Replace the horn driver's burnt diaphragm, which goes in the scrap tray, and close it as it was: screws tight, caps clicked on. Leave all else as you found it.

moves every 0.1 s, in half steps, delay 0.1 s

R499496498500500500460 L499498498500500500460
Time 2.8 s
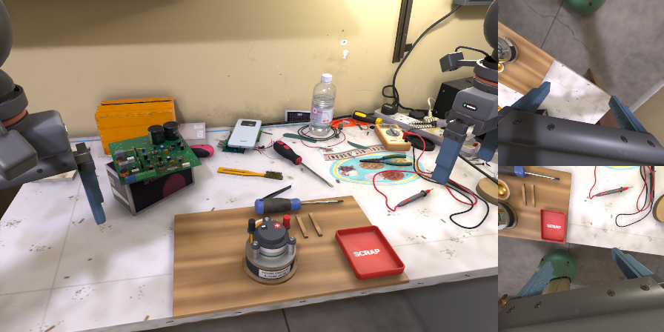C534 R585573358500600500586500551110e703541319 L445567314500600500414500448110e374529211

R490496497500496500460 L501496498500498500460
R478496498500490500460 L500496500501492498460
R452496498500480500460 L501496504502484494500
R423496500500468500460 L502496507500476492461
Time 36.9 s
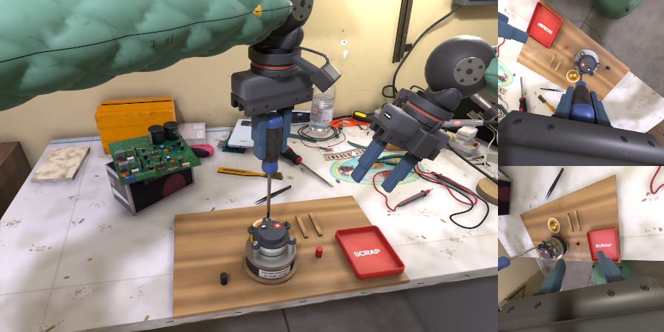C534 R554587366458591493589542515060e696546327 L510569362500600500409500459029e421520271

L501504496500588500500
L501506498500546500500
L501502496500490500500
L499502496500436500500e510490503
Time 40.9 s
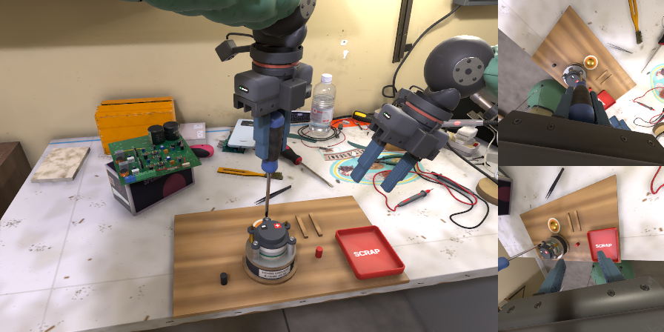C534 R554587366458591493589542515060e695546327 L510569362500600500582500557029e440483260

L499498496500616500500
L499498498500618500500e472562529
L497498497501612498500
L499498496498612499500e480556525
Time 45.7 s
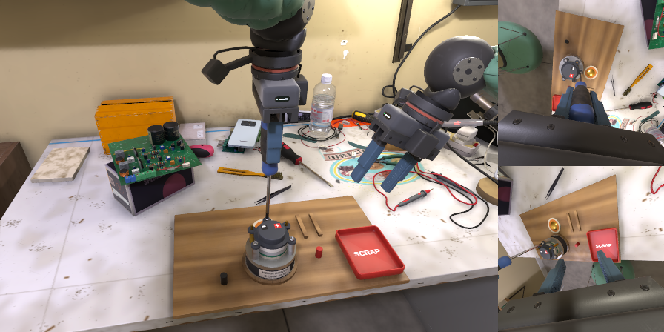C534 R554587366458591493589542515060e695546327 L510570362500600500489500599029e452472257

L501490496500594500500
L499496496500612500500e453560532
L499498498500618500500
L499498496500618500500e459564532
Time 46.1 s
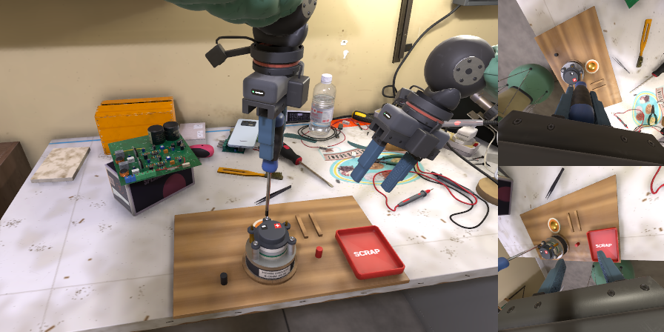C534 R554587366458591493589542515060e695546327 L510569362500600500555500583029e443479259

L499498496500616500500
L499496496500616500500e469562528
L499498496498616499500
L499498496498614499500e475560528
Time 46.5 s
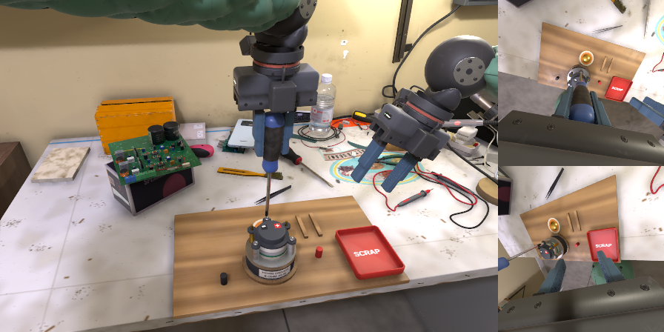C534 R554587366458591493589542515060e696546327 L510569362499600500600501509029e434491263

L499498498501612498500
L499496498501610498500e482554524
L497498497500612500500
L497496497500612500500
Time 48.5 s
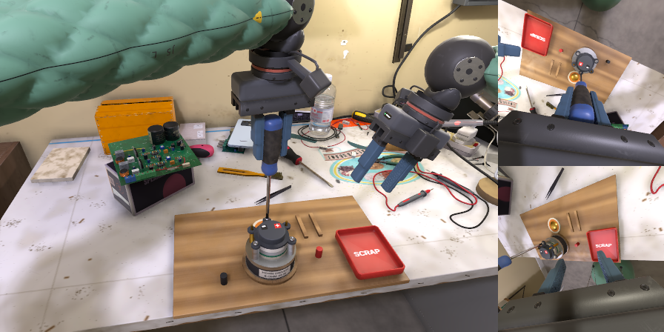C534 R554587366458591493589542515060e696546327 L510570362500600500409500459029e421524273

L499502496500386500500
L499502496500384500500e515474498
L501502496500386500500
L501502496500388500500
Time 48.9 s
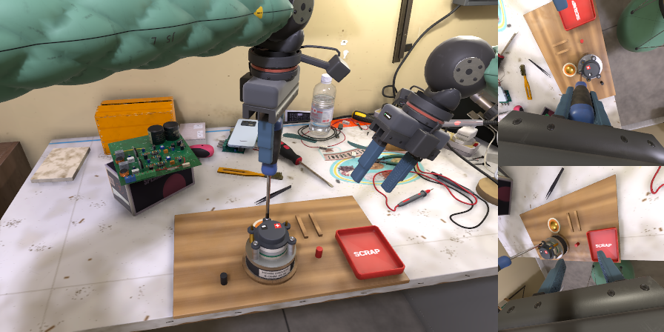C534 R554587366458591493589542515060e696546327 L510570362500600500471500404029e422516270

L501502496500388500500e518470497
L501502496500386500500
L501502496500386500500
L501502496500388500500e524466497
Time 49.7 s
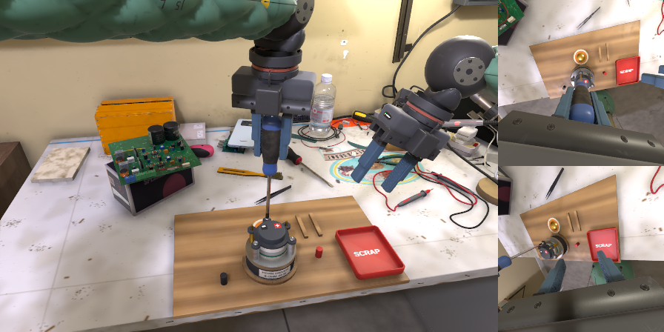C534 R554587366458591493589542515060e696546327 L510570362500600500599500484029e429499265

L501502498499382502500
L499502498499378502500e545456495
L499502496502380501500
L499502496501382502500
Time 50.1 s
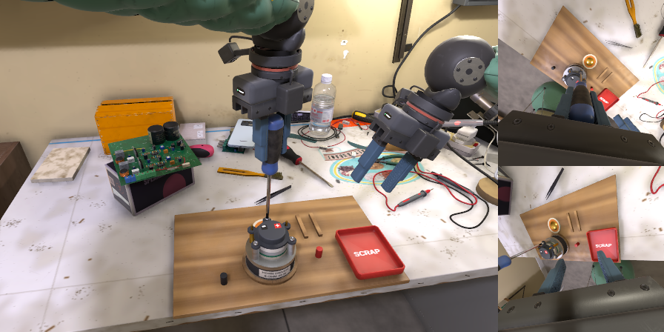C534 R554587366458591493589542515060e696546327 L510570362501600500575500567029e436488262

L499502498499380502500e559456497
L497502497498380499500
L497502497499412502500
L497502495499458502500
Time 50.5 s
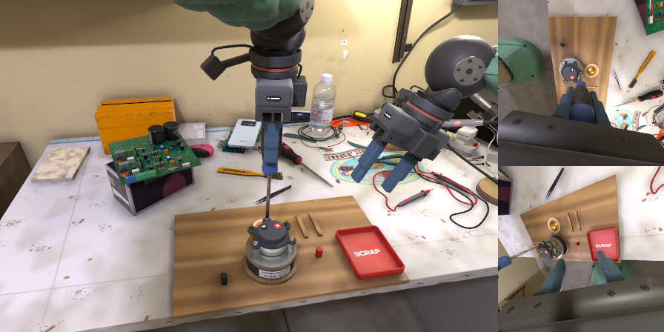C534 R554587366458591493589542515060e695545327 L510570362501600500498500600029e447476258

L499502496499488502500
L497502497
hold
L497496497
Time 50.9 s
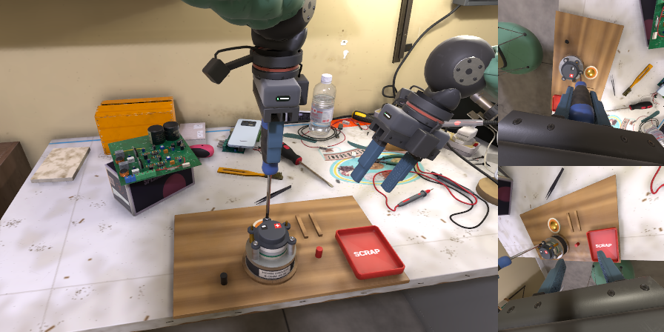C534 R554587366458591493589542515060e695545327 L510570362500600500488500599029e450474257

L497488495
L499486496499530502500
L501488496499578502500
L501496496500608500500e457558531
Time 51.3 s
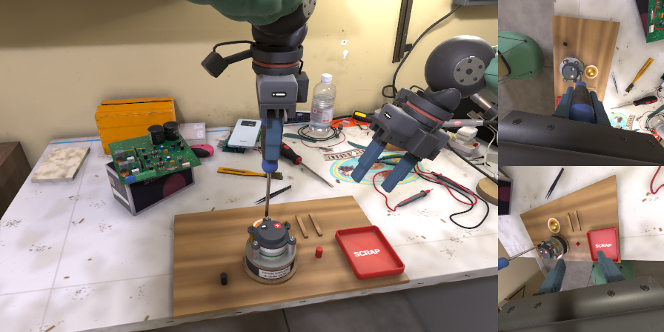C534 R554587366458591493589542515060e695545327 L510569362499600500506500600029e448475257

L499498496501616498500
L499496496501616498500
L499496496500620500500e464564529
L499498496500618500500
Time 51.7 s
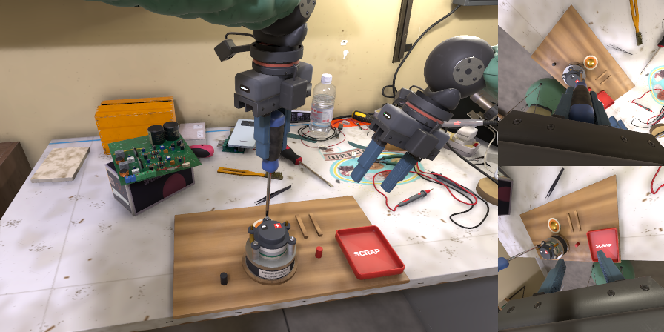C534 R554587366458591493589542515060e695545327 L510568362500600500580500560029e437486261

L499498496500618500500
L497498497500616500500e476558526
L499498498500614500500
L499496496500612500500
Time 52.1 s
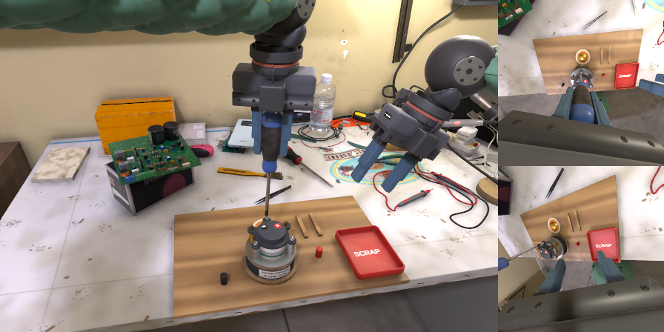C534 R554587366458591493589542515060e696546327 L510569362500600500597500475029e430497264

L499498498500612500500e486556525
L499498498498610499500
L499498498498612499500e491550522
L499496498500612500500
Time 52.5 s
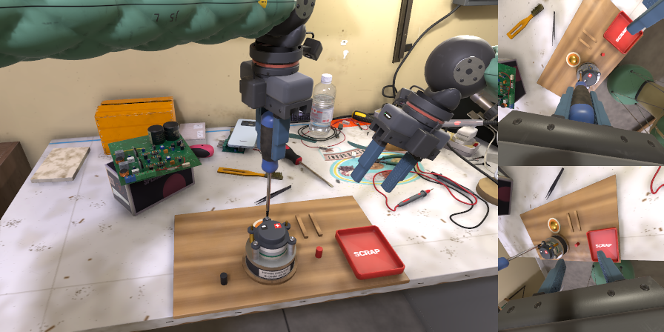C534 R554587366458591493589542515060e696546327 L510569362500600500544500410029e425507268

L499496498500610500500
L499498498500612500500e496548520
L500498500500614500500
L501498498500612500500
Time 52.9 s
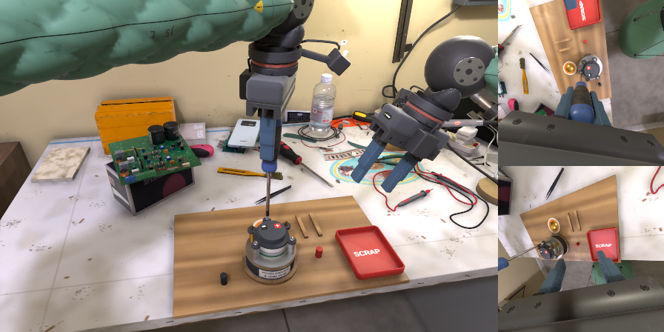C534 R554587366458591493589542515060e696546327 L510569362500600500462500407029e422515270

L501498498498612499500e503542520
L499500498500612500500
L501502498500612500500
L501504498500608500500e506536516
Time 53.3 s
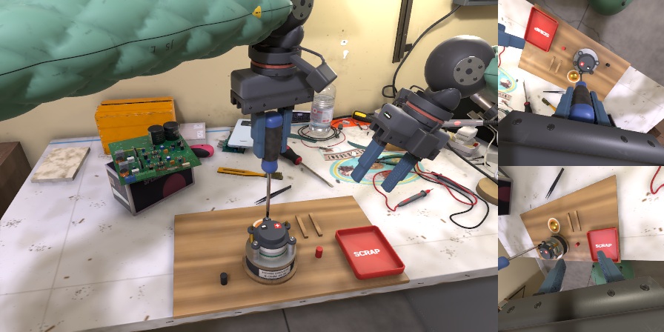C534 R554587366458591493589542515060e696546327 L510569362500600500406500467029e421523272

L501504498500570500500
L501504496500520500500
L499504496500462500500
L499504496500414500500
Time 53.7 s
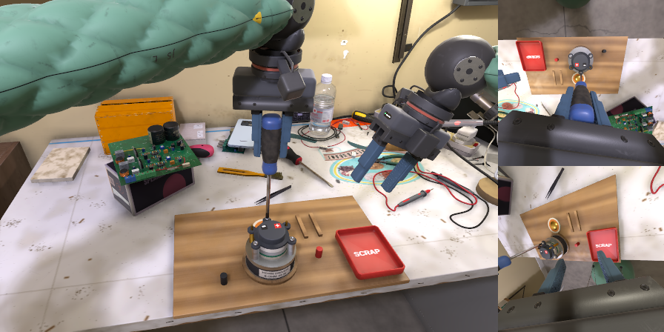C534 R554587366458591493589542515060e696546327 L510570362500600500400500503029e421527274

L499502496498392499500e510482501
L499502496498386499500
L499502496500384500500
L499502496500384500500e513476498
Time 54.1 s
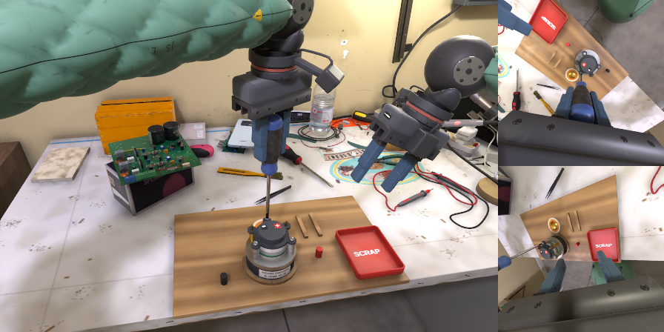C534 R554587366458591493589542515060e696546327 L510570362500600500428500430029e421522272

L499502496500388500500
L501502496500386500500
L501502496500386500500e517470499
L501502496500386500500
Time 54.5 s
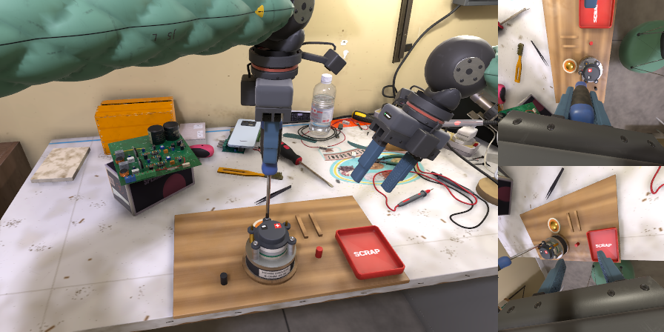C534 R554587366458591493589542515060e696546327 L510570362500600500504500400029e423515270

L501502496500384500500
L501502496500386500500e524466497
L501502498500386500500
L501502498500384500500
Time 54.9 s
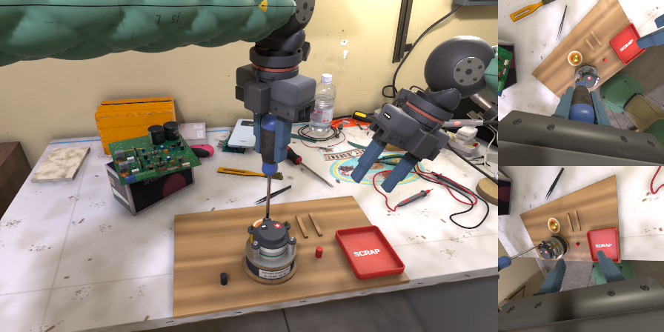C534 R554587366458591493589542515060e696546327 L510570362500600500578500438029e426506268

L499502498502386501500e528466498
L499502498502384501500
L499502498500380500500e538458497
L499502498500380500500
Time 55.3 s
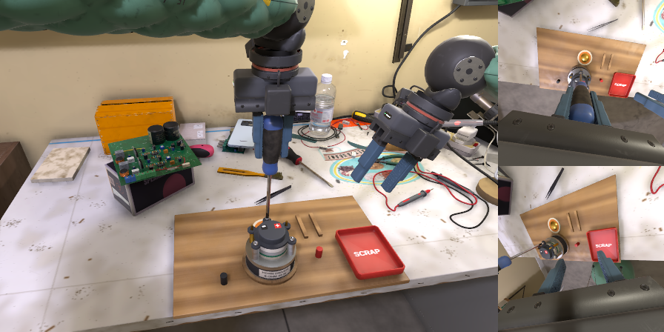C534 R554587366458591493589542515060e696546327 L510570362500600500598500518029e430496265

L499502498499378502500
L499502498499380502500
L499502498499378502500e556454494
L499502496499380502500
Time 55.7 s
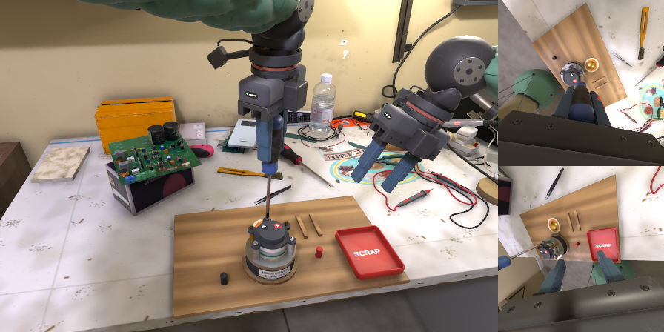C534 R554587366458591493589542515060e696546327 L510570362501600500547500588029e438485261

L497502495499392502500
L497502495499440502500
L497502497499480502500
hold
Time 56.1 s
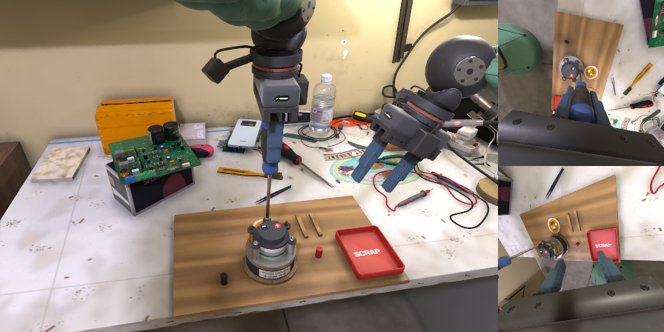C534 R554587366458591493589542515060e695546327 L510570362500600500489500599029e447476258

hold
L497494495
L497486495499506502500
L499486496499548502500
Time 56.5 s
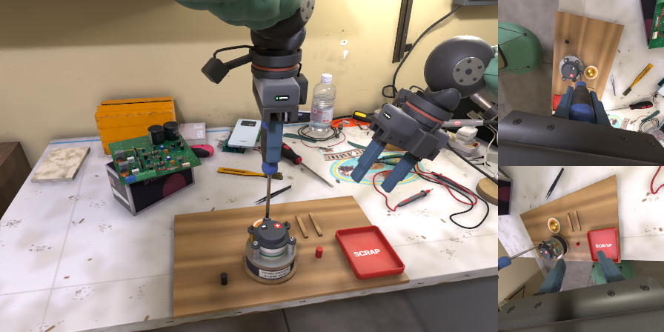C534 R554587366458591493589542515060e695546327 L510570362501600500489500599029e447476258

L501492496499594502500
L501496496500612500500e459560532
L499496496501618498500
L499496496501618498500e462562528
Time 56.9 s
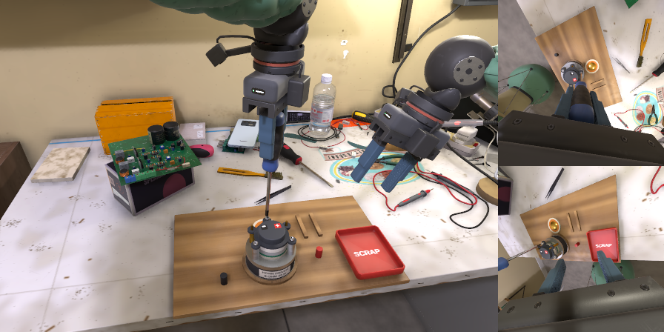C534 R554587366458591493589542515060e695546327 L511568362500600500555500584029e441483260

L499498496500618500500
L499498496500618500500
L497498495500618500500e475562528
L497498497500614500500
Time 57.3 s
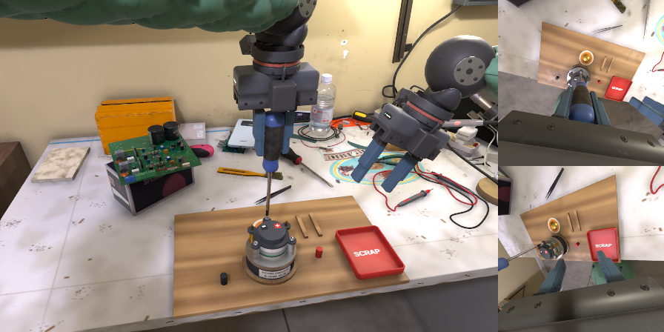C534 R554587366458591493589542515060e696546327 L510568362500600500600500509029e431494264

L499498498500612500500
L499498498500614500500e486554525
L499496498500610500500
L499496498500612500500
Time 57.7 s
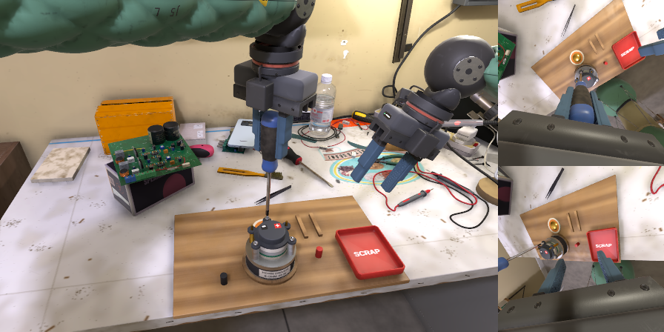C534 R554587366458591493589542515060e696546327 L510568362500600500572500430029e426504267

L499498498498610499500e494550521
L499498498498610499500
L499498498500614500500e498546520
L499498498500612500500
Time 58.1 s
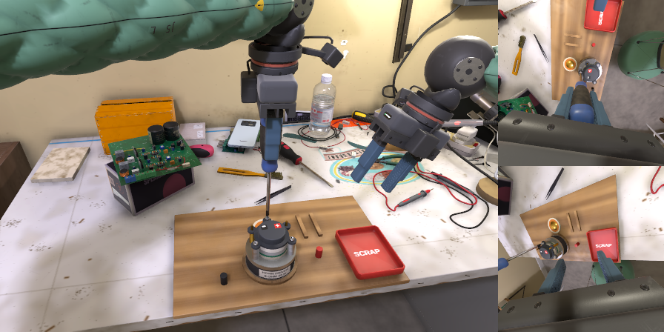C534 R554587366458591493589542515060e696546327 L510569362500600500496500400029e423514270

L501496498500614500500
L500496500500612500500e503540520
L500500500500612500500
L501500498500614500500
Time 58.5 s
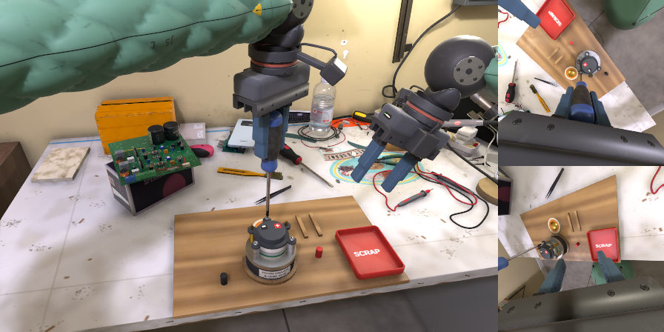C534 R554587366458591493589542515060e696546327 L510568362500600500422500437029e421521272

L501504496500614500500e505540518
L501504498500596500500
L501504498500552500500
L499504496500498500500
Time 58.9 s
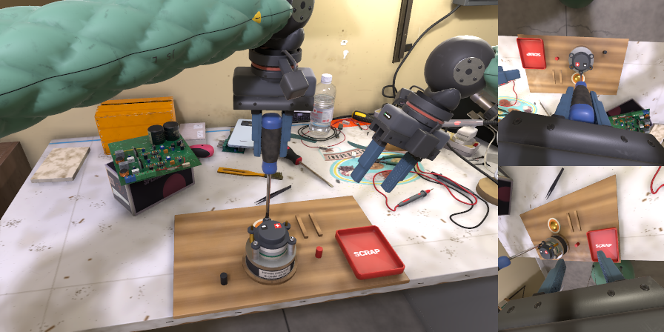C534 R554587366458591493589542515060e696546327 L510570363500600500400500507029e420528274

L499504496500442500500
L499502496498406499500e510484501
L499502496498390499500
L499502496500386500500
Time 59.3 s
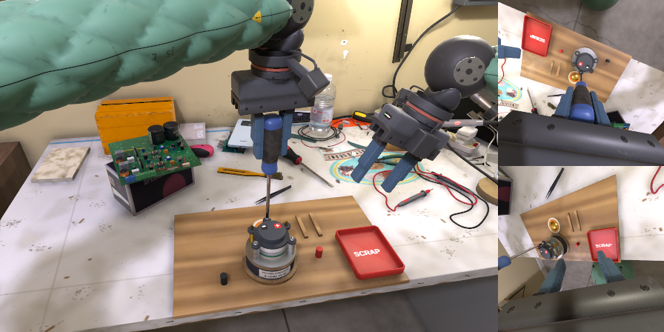C534 R554587366458591493589542515060e696546327 L510570362500600500408500460029e421526273

L499502496500388500500e511478499
L499502496500384500500
L499502496500384500500
L501502496500388500500e515474498
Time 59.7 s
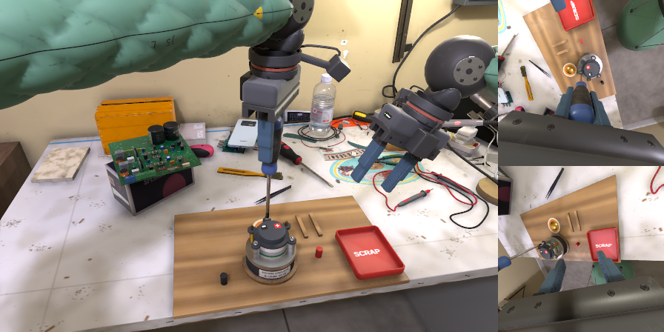C534 R554587366458591493589542515060e696546327 L510570362500600500469500405029e422519271

L501502496500386500500
L501502496500384500500e520468497
L501502496500386500500
L501502496500386500500
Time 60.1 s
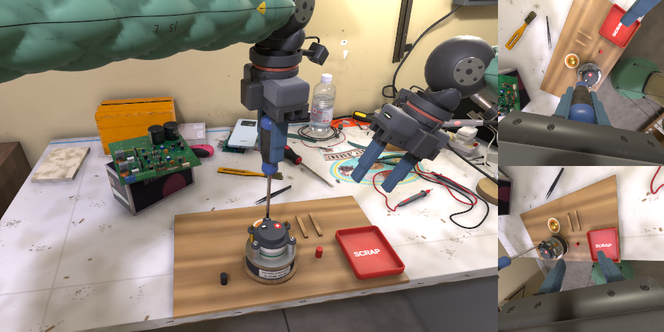C534 R554587366458591493589542515060e696546327 L510570362500600500552500414029e424511269

L501502498502388501500e523468499
L499502498500386500500
L499502498500384500500e528464496
L499502498502386501500
